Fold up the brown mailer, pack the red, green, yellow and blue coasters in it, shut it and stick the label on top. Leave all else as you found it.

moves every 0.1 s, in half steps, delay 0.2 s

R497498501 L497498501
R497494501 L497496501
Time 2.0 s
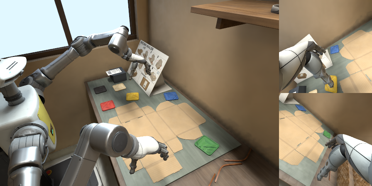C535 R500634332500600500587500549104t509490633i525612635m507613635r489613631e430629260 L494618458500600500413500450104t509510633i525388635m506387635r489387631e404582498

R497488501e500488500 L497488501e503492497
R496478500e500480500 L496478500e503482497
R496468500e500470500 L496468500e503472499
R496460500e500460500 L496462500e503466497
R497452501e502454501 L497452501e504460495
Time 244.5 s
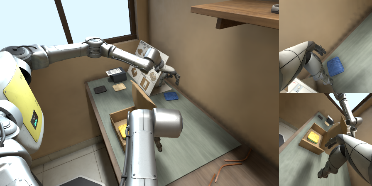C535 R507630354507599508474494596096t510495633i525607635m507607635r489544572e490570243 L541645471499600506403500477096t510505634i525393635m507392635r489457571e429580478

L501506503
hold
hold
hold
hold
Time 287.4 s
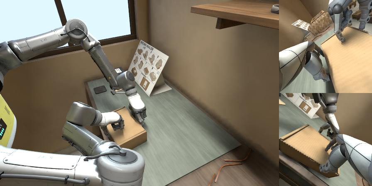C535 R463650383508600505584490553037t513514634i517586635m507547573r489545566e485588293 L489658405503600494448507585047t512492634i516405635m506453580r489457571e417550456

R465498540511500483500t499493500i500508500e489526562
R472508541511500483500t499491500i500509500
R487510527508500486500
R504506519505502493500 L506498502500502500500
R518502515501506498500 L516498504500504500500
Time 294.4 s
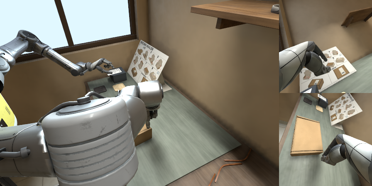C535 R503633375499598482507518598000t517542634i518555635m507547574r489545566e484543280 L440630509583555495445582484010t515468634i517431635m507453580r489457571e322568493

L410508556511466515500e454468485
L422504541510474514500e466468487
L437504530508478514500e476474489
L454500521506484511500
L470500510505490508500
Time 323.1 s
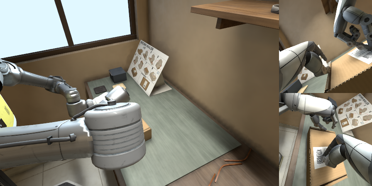C535 R471650392499599483508517598000t517542632i520553634m507547570r489546562e487558298 L463646426565568534440573468012t515469633i517428635m507453580r489456571e356633468

R472506511m500501502r500499502 Lt497518502
R477506526t502510496i502495497m500500504r500499504 Lt497519502
R482504531t504517493i503490494m500500501r500500501e498500540
R505502532t502508497i501498499m500500497r500501497e496492537 Lt497519502
R532498529t500498501i497508503m500500497r500501497e497492525 Lt497520502
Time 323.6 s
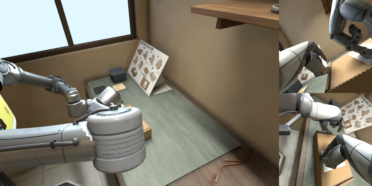C535 R463650393499599483508517598000t517540631i521551633m507548571r489545563e487561298 L464646426565568534440573468013t515469633i517428635m507453580r489456571e356633468

R547498529i494509504m500500499r500500499e496488526
R552498531m500500502r500499502e496488526 Le499502497
R552498531i499506502m500500503r500499503 Lt497521502
R551500530t502510496i501494497m500500504r500499503
R552500531t505523490i504483491m500500502
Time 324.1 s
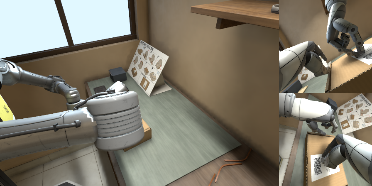C535 R472650402498598482508518598000t517538632i520552633m507548570r489545562e486557306 L463646426565568534440573468013t515469634i517428635m507453580r489456571e356632468

R549500527t506529485i505476485m500500499r500501499
R542498503t504521490i505484491m500500497r500501497 Lt496522502
R531498475t503513494i504492496m500500497
R526500459t501504499i502500501m500500497r500501497e504492472
R525500456t499496501i500506503m500500497r500501497
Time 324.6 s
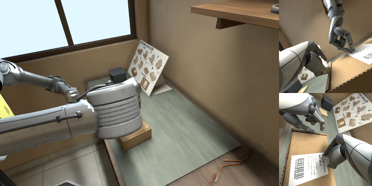C535 R484649406498598482508518598000t518542630i519552633m507548570r489546562e485556312 L463646426565568534440573468013t515470634i517428635m507453580r489456571e356633468

R525500458i496506503m500501499r500501500
R522502459m500500502r500499503
R498506461t502511497i501491496m500500504r500498505 Lt496523501
R467510462t505524491i504476488r500499503
R449508465t506530486i506471482m500500501r500500499
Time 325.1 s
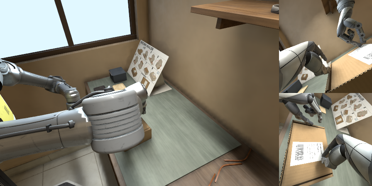C535 R490648396499599483508517598000t517539631i520557636m507548569r489546562e486554302 L463645426565568534440573468013t515470634i517428635m507453580r489456571e356633468

R446506467t504521491i504480489m500500497r500501497
R446506467t503512495i504488494
R446506467t501504499i503497499m500500497r500501497
R446506469t499496501i499504502m500501497e501514475
R447506471t499495501i494507502m500501500r500501500e500510483
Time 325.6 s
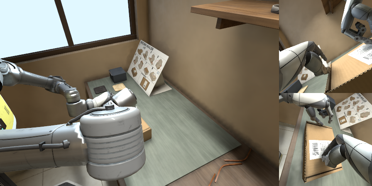C535 R478650387499599483508517598000t518544630i524552634m507548568r489546561e487556293 L464645426565568534440573468014t515470634i517428635m507453580r489456571e356633468

R453508495i497504501m500500503r500499503 Lt496523500
R464506521t501503499i500499500m500499505r500498505
R477488527t503516493i502488494m500499504
R488472519t505522490i504483491m499500500r500501500 Lt496523501
R495472509t502512495i500491495m500500497r500501497
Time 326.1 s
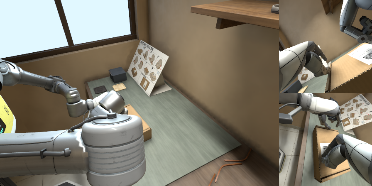C535 R467650386499599483508517598000t517540631i521552634m507548571r489545563e487559291 L464646426565568534440573468014t515471633i517428635m507453580r489456571e356633468

Rt500501500i497500500
Rt499496501i501505502m500500497r500501497
Ri498505502m500501500r500501500 Lt496522502
Rm500500503r500499502
Rt502511497i502488495m500499505r500498504
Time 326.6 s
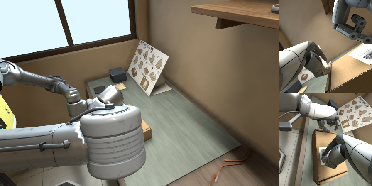C535 R467646388499598483508517598000t517541631i520556635m507548568r489547560e487556293 L464646426565568534440573468014t515471633i517428635m507453580r489456571e356633468

Rt505525491i504473487m500499503
Rt506530487i505469482m500500499r500501500
Rt504522490i503476487m500500497r500501497
Rt503513494i504484492m500500497
R499502504t501505498i503493498m500500497r500501497
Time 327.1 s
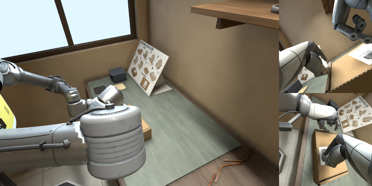C535 R467646388499598483508517598000t518545631i518554634m507548571r489546563e487556293 L464646426565568534440573468014t515471633i517428635m507453580r489456571e356633468

R495508513t499496501i501502501m500501497r500501497 Lt496522502
R493514519t499495501i501503502m500501499r500501500
R493516519m500500502r500499503 Lt496521502
R495516513t501507498i501491497m500499505r500498505
R495516509t504521492i504476488
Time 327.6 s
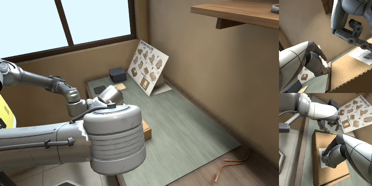C535 R466648391499598482508518598000t517541631i519557636m507548567r489547559e487558296 L464646426565568534440573468014t515470634i517428635m507453580r489456571e356633468

R502514507t506530486i506469481m500500501r500500501 L498510499
R520510514t505524489i505477487m500500497r500501497
R541508522t503516493i503487493r500501497
R549506527t501508497i502497499m500500497r500501497e497486525 Lt496522501
R552506526t500499499i501506502m500501497r500501497
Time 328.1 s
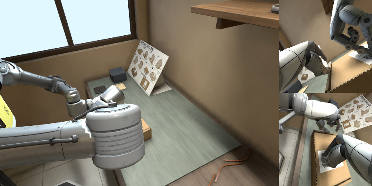C535 R468650395498599483508517598000t517541632i519550633m507547569r489546562e487560299 L464645426565568534440573468014t515470634i517428635m507453580r489456571e356633468

R550506526t500498500i501507503m500501499r500501499
R549506527m500500503r500499502
R549504527i499508503m500500505r500498504 Lt496523501
R546504520m500499505r500498504
R536506496r500499503
